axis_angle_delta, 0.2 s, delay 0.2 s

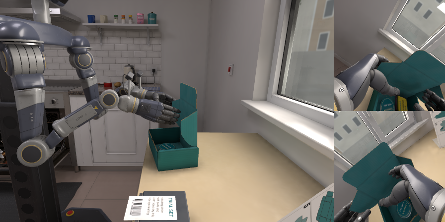R 552 -75 1020, 56 75 -36, 79 -61 -3, 84, tips 15 -3 124, 21 96 126, 4 96 125, -12 97 122, -28 97 106. L 556 56 1009, 61 -70 -36, -75 -67 2, 85, tips 15 3 124, 21 -96 125, 3 -97 125, -13 -97 121, -28 -98 106. Base. Camera 570 -862 1231, -3 96 -26, 100 3 1

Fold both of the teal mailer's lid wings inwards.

right position: -2.0 -8.2 1.0; rotation: 0.04 -0.24 0.97 7.3; gripper: 8.4; thumb: 0.0 0.0 -0.1; index: 0.0 0.0 0.0; middle: 0.0 0.1 0.0; ring: 0.0 0.0 0.0; little: 0.1 0.0 0.0
left position: 0.2 0.2 -0.3; rotation: 0.01 -0.21 0.98 11.4; gripper: 8.4; thumb: 0.0 0.0 0.0; index: 0.0 0.0 0.0; middle: 0.0 0.0 0.0; ring: 0.0 0.0 0.0; little: 0.0 0.0 0.0
base: 0.0 0.0 0.0
